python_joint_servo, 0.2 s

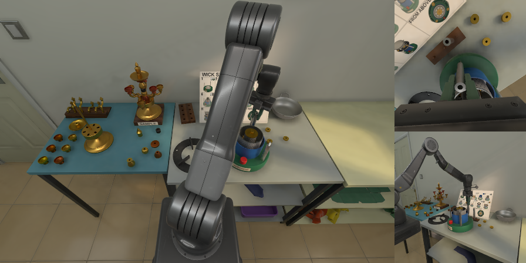R joints 24 50 74 0 57 13, 555 -289 968, 0 0 -100, -59 -80 0, 18. Torso joints 535. Base. Head 0 48. Camera -89 -1 1575, 67 0 -75, 0 -100 0
arm.servo_j([0.415, 0.865, 1.288, 0.001, 0.988, 0.220])
arm.gripper.move(0.018)
torso.move(0.535)
base.move(0.000, 0.000, 0.000)
head.move(0.001, 0.839)

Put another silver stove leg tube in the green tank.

arm.servo_j([0.415, 0.910, 1.302, 0.001, 0.928, 0.220])
arm.gripper.move(0.000)
